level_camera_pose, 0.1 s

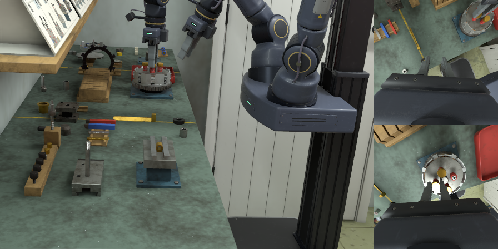R -87 396 1745, 0 100 0, 22 0 98, 19. L 16 313 1532, -38 91 18, 42 -1 91, 30. Base. Camera 507, 2 33 94, 100 -7 0
R478599686500600500522500598019 L504578633462591518542499591030 B500500500

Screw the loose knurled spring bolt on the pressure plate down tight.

R478599686500600500567500574000
